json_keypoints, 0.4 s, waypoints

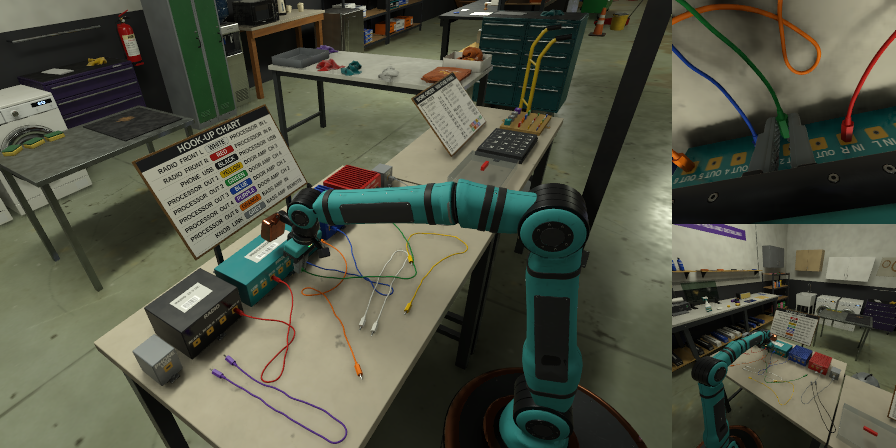R 762 -77 51, 23 -7 -97, 31 95 0, 12. Base. Camera 362 739 815, 27 -78 -57, -96 -29 -5
{"arm": {"points": [734.7, -68.7, 167.5, 756.9, -92.2, 50.8, 766.8, -61.9, 50.9]}, "base": [0.0, 0.0, 0.000]}

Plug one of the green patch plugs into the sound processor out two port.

{"arm": {"points": [742.9, -71.9, 165.0, 767.3, -89.9, 48.4, 773.5, -70.9, 48.5]}}
